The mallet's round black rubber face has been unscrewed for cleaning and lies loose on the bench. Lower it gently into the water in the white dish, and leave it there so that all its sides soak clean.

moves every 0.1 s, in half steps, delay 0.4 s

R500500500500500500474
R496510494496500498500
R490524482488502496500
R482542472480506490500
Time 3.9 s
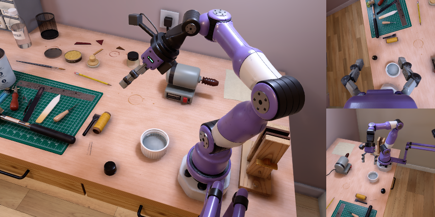C546 R489606381439579507541523589082

R476556464474508484500
R475564458474508480500
R475566458476508478500
R477568460480506474500
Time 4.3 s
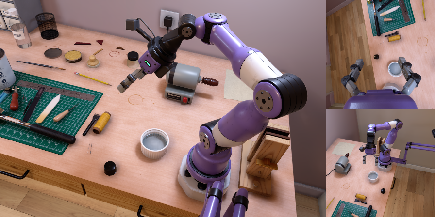C546 R486613376444583500544530584069

R477570462486506470500
R478572464490508468500
R480570466494508468500
R482570470500506468500
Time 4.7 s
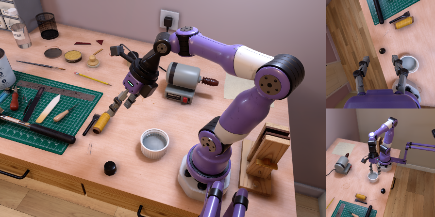C546 R481626368457590489554535577056

R484570472504504468500
R486568476508504468500
R488562480512504472500
R490550484512502480500
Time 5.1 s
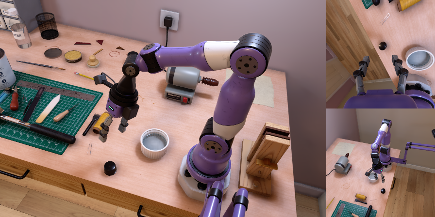C546 R477642361481597486565524572056

R492534490508500486500
R496518496504500494500
R498506498
R500502500500500500500
